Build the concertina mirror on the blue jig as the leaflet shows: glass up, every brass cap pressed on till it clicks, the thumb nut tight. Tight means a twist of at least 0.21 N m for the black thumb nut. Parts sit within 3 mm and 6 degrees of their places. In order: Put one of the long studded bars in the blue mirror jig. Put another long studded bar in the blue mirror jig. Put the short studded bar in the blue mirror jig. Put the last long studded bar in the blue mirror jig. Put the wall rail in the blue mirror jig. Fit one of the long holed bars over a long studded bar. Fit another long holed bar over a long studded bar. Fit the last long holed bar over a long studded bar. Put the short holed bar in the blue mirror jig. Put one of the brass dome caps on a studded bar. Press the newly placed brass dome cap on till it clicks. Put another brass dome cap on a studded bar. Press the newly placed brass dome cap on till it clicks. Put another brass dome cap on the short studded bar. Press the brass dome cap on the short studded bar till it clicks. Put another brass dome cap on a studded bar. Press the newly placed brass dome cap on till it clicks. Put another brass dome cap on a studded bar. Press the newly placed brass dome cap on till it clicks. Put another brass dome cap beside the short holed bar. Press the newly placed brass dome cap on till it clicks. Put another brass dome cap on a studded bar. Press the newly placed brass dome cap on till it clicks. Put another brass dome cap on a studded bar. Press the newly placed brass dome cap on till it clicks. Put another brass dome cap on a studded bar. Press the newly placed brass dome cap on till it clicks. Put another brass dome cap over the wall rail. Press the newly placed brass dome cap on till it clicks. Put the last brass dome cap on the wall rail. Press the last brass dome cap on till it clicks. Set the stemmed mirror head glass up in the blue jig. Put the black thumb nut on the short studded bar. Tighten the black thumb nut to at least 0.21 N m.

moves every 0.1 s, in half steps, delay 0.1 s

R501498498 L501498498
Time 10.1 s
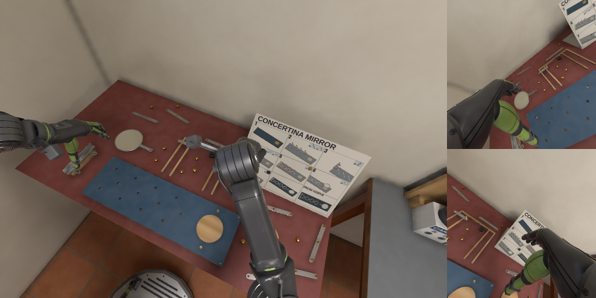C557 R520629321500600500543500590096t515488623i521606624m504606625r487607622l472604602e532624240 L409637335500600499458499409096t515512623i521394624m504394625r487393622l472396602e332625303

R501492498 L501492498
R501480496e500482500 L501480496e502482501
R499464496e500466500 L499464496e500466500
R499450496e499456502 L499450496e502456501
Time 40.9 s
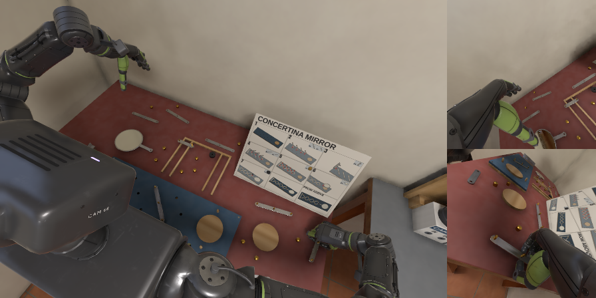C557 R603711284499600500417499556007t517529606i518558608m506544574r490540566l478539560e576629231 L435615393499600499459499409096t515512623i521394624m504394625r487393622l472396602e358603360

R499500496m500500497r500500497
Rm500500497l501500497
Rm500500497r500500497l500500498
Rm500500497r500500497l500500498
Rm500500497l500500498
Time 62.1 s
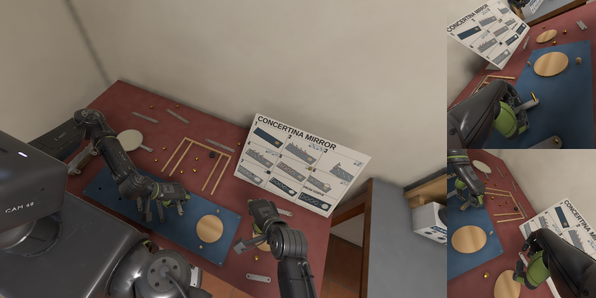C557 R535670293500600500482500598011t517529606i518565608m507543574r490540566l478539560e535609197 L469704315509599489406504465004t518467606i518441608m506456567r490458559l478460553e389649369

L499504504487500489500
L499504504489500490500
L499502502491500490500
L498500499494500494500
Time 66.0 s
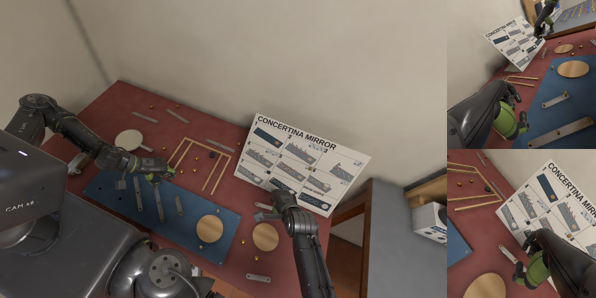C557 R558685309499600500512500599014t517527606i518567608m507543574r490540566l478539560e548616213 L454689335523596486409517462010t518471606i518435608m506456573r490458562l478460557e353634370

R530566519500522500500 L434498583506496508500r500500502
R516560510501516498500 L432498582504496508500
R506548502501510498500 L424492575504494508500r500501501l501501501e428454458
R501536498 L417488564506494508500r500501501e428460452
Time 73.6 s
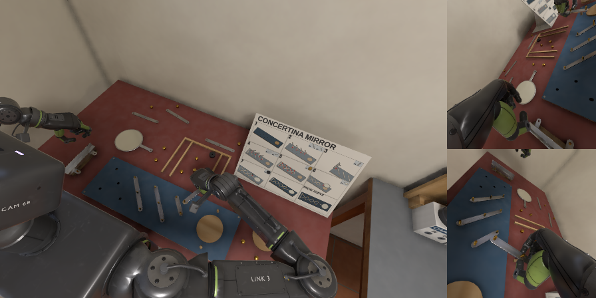C557 R488689326500600500431500573005t517531607i518558608m507544567r490541559l478541554e556635252 L372671368500600500414500449010t518471606i518435608m506456574r490459566l479461559e300631302

R402498515499464502500
R402496515499464502500
R402498515500464500500
R404498516502464501500e452516602
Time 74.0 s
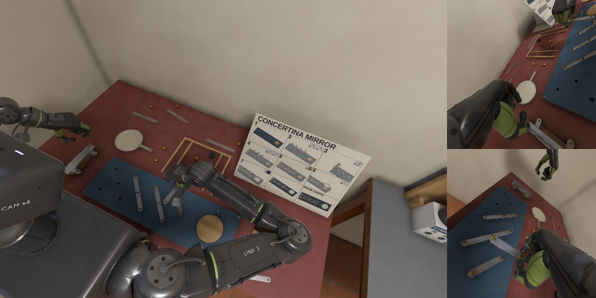C557 R466689330500600499414500551005t517531607i518558608m507544567r490541559l478541554e551642273 L372671368500600500414501450010t518471606i518435608m506456574r490459566l479461559e300631302

R402496515502464501500e444510601
R404498514500464500500
R404498514499464502500
R402498513501464503500
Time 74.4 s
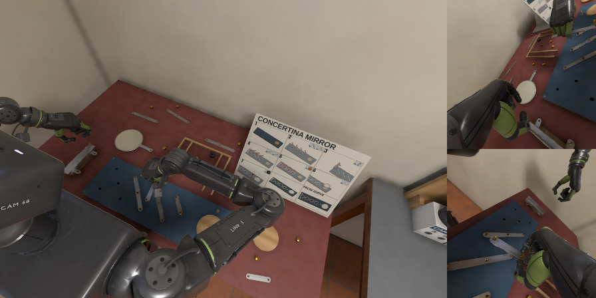C557 R445689334500600499404500526005t517531607i518558608m507544567r490541559l478541554e538645295 L372671368500600500414501450010t518471606i518435608m506456574r490459566l479461559e300631302

R402496513502464501500
R403496511502464501500
R404496514501464503500
R404504514499464502500
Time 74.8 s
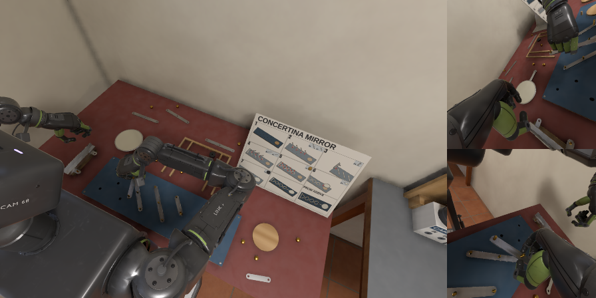C557 R423689337500600500400500499005t517531607i518558608m507544567r490541559l478541554e520646312 L372671368500600500414500450010t518471606i518435608m506456574r490459566l479461559e300631302

R407516513500464500500
R423530510502466501500
R447544505501472503500
R472550501501480503500
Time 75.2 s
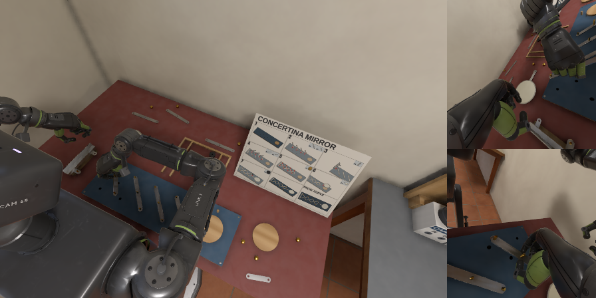C557 R405694340500600499404500473005t517531607i518558608m507544567r490541559l478541554e499648321 L372671368500600500414501449010t518471606i518435608m506456574r490459566l479461559e300631303

R490546499502488501500
R499532497502494501500e488510498
hold
R503500499
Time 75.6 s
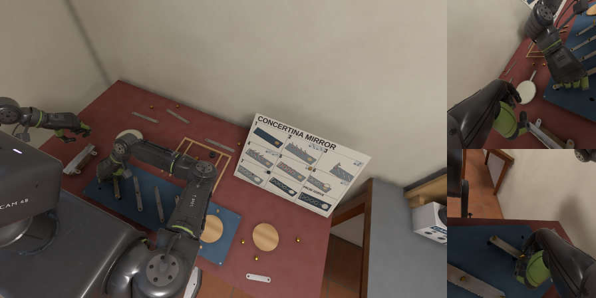C557 R403703340499600499406499465005t517531607i518558608m507544567r490541559l478541554e492653321 L372671368500600500414501450010t518471606i518435608m506456574r490459566l479461559e300631303

hold
hold
hold
hold
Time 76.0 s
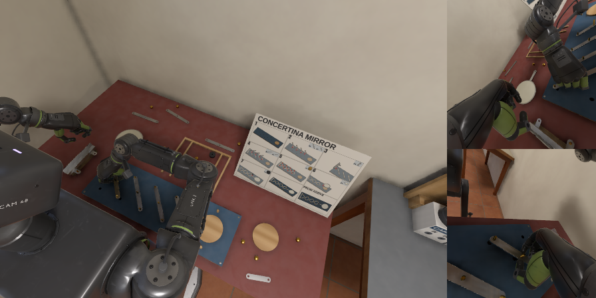C557 R403703340499600499406499466005t517531607i518558608m507544567r490541559l478541554e493653321 L372671368500600500414501450010t518471606i518435608m506456574r490459566l479461559e300631303

R505498498
hold
hold
R501496496
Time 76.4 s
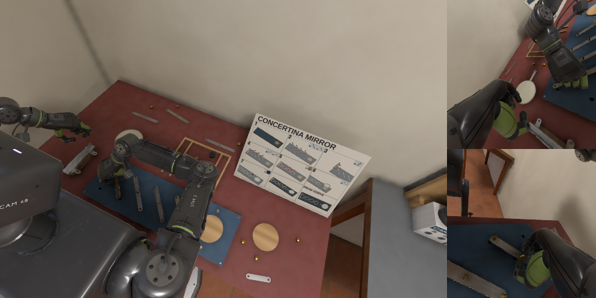C557 R403703340499600500406499466005t517531607i518558608m507544567r490541559l478541554e493653321 L372671368500600500414501450010t518471606i518435608m506456574r490459566l479461559e300631303

Rt499501498i501496498
hold
R501500498498500499500
R501504498496500499500
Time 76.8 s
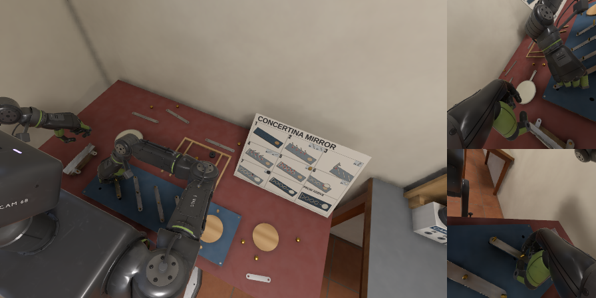C557 R403703340499600499406499466005t517531606i519558608m507544567r490541559l478541554e493653321 L372671368500600500414501450010t518471606i518435608m506456574r490459566l479461559e300631303

R501506496496500499500
R501508496494500498500
R501508496494500498500
R499508496496500499500
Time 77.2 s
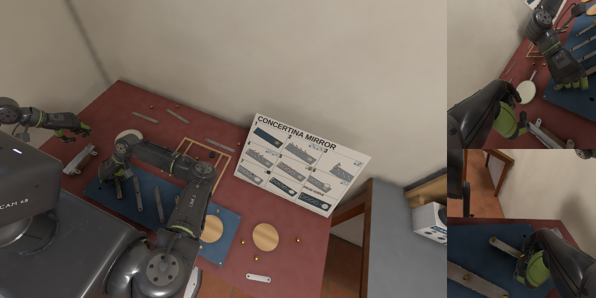C557 R403705340501600495406499466005t517531606i519558608m507544567r490541559l478541554e492654321 L372671368500600500414501450010t518471606i518435608m506456574r490459566l479461559e300631303

R499506496496500499500
R501504496
R501504498
hold
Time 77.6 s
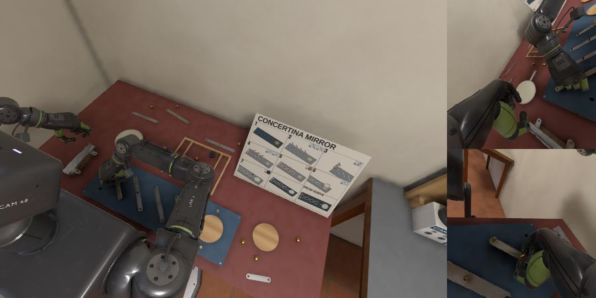C557 R403707339501600493406499466005t517531606i519558608m507544567r490541559l478541554e491655320 L372671368500600500414501450010t518471606i518435608m506456574r490459566l479461559e300631303

R501500498t500501500i500498499
Rt500499500i500501500
Rt500497500i500502500
Rt500495501i500504500
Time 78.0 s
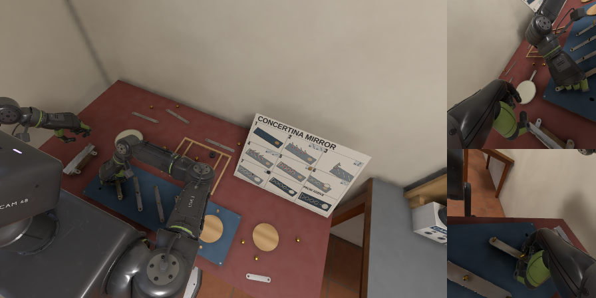C557 R403707339501600493406499466006t517530606i518558608m507544567r490541559l478541554e491655320 L372671368500600500414501450010t518471606i518435608m506456574r490459566l479461559e300631303

hold
Rt500499500i499505500m500500502r500500501l500500501
Rt500502499m500500503r500500502l500500502
Rt500503499
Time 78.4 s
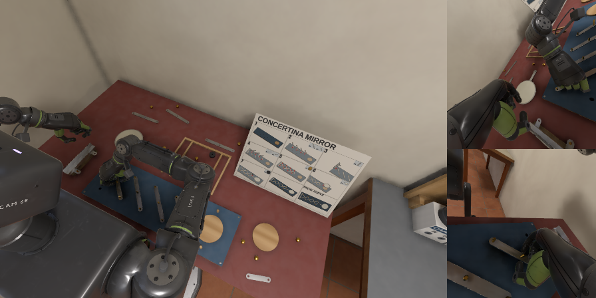C557 R403707339501600493406499466012t517526607i518563608m507544568r490541560l478541554e491655320 L372671368500600500414501450010t518471606i518435608m506456574r490459566l479461559e300631303

Rm500500503r500499503
Rm500500503r500498503l500500502
Rt501500501m500500503r500499503
hold
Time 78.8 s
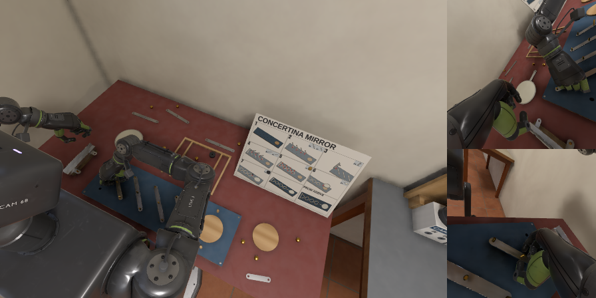C557 R403707339501600493406499466010t517529606i518565608m507543572r490540563l478541557e491655320 L372671368500600500414501450010t518471606i518435608m506456574r490459566l479461559e300631303

Rr500501502l501499502
hold
Rt500501500i500499500m499500502l501499502
Rt500505500i500495500l500499501
hold
Ri501495500
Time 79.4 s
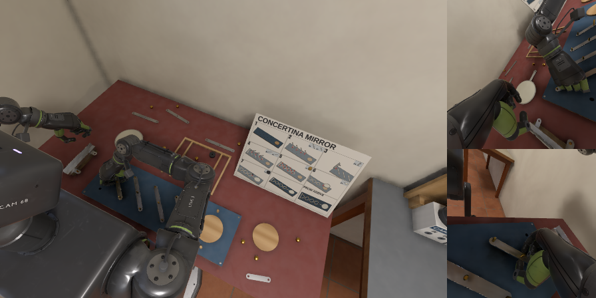C557 R403707339501600493406499466007t517531607i518563608m506543574r491541566l479539559e491655320 L372671368500600500414501450010t518471606i518435608m506456574r490459566l479461559e300631303

Rt500497500i501494500
Rt500499499i500498499
Rt500501498i500498498m500500497r499500498l500500498
Rt501504498r499500497l501500497
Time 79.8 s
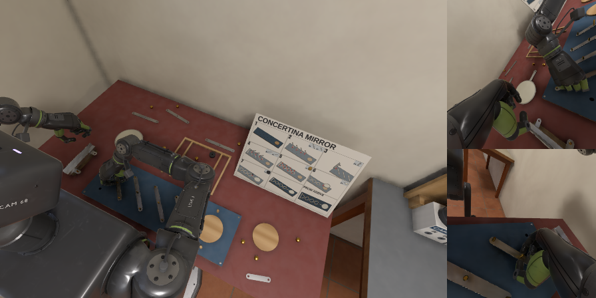C557 R403707339501600493406499466006t517530607i518559608m506543574r491541566l479539560e491655320 L372671368500600500414501450010t518471606i518435608m506456574r490459566l479461559e300631303

Ri500497499m501500497
Rt500503499m501500497r500500497l501501497
Rm500500497r500500497
Rt500502499l500500498
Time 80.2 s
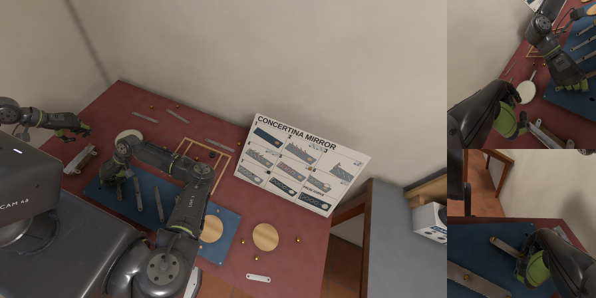C557 R403707339501600493406499466004t518532606i518559608m507543570r490541562l479540556e491655320 L372671368500600500414501450010t518471606i518435608m506456574r490459566l479461559e300631303

Rt500501499i500499499m500500499r500500499l500499500
Rt500499500i500501500m500500502r500500502l500500501
Rt500497500i500503500r500500502l500500502
Rt500495501i499504500
hold
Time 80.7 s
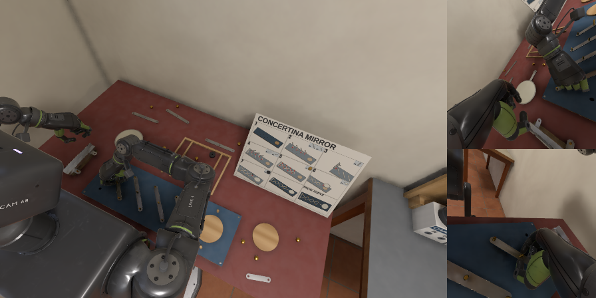C557 R403707339501600493406499466007t517531606i518561608m506543570r490540562l478539556e491655320 L372671368500600500414501450010t518471606i518435608m506456574r490459566l479461559e300631303

Rt500499500i499503500m500500502r500500502l501500501
Ri500502500
Rm500500501r500500501
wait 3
Lt500504505i499495506m500500505
Lt500515514i499483515m499494525
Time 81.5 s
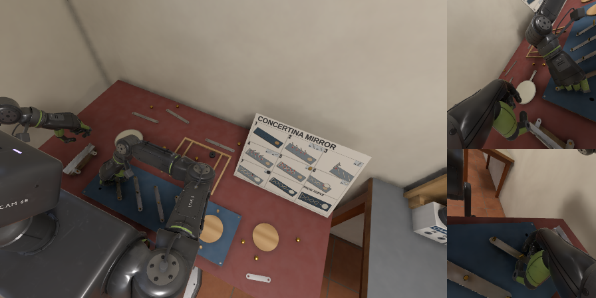C557 R403707339501600493406499466010t518529606i518565608m506543572r490540564l479539558e491655320 L372671368500600500414501450010t518471606i518435608m506456574r490459566l479461559e300631303

Rm500500501r500500501l500500501 Lt500528517i501469516m498469545
Rr500500502 Lt499534512i505469510m499443544
Rm500500502l500500502 Lt498526504m501443526
Li505490499
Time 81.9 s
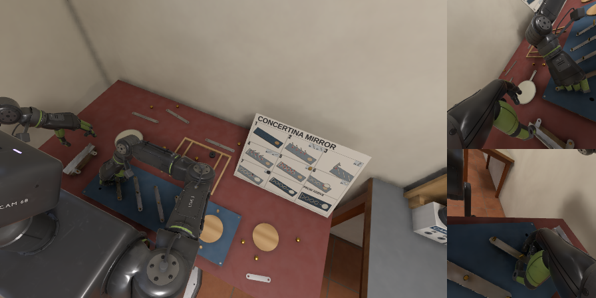C557 R403707339501600493406499466010t518529606i518565608m506543573r490540565l479539558e491655320 L372671368500600500414501450078t517502625i520401626m505418624r490459566l479461559e300631303

Lt498506499m502486500
Li502497499m501496500
hold
hold
R501476496 L497504497500506500500t500486501i500510501m500509500
